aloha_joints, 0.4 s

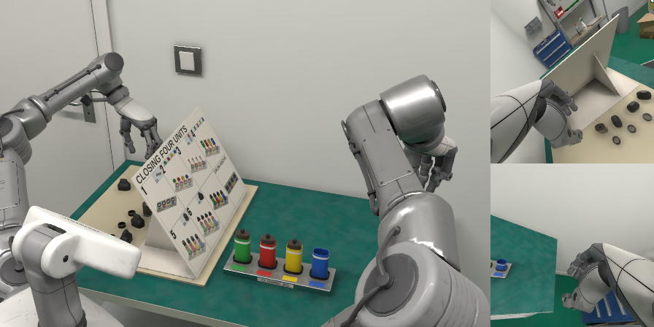R joints 150 70 -119 100 112 -67 50, 623 -247 412, 0 0 -100, 100 0 0, 39, tips 14 23 134, 25 78 135, 6 78 135, -11 43 72. L joints 93 87 -78 66 137 -89 -66, 605 542 203, 0 0 -100, -35 94 1, 37, tips 14 -24 134, 26 -77 135, 7 -77 135, -11 -44 71. Torso joints 553. Base. Camera -204 -595 959, 64 59 -50, 68 -73 0
[1.619, 1.521, -1.368, 1.155, 2.387, -1.562, -1.145, 0.36, 0.014, -0.024, 0.134, 0.026, -0.077, 0.135, 0.007, -0.077, 0.135, -0.011, -0.044, 0.071, 2.610, 1.218, -2.081, 1.740, 1.950, -1.174, 0.864, 0.37, 0.014, 0.023, 0.134, 0.025, 0.078, 0.135, 0.006, 0.078, 0.135, -0.011, 0.043, 0.072, 0.553, 0.000, 0.000, 0.000]

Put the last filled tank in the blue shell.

[1.470, 1.507, -1.374, 1.251, 2.431, -1.494, -1.347, 0.36, 0.014, -0.023, 0.134, 0.026, -0.077, 0.135, 0.007, -0.078, 0.135, -0.011, -0.044, 0.071, 2.610, 1.218, -2.081, 1.740, 1.949, -1.173, 0.865, 0.37, 0.014, 0.023, 0.134, 0.025, 0.078, 0.135, 0.006, 0.078, 0.135, -0.011, 0.043, 0.072, 0.553, 0.000, 0.000, 0.000]
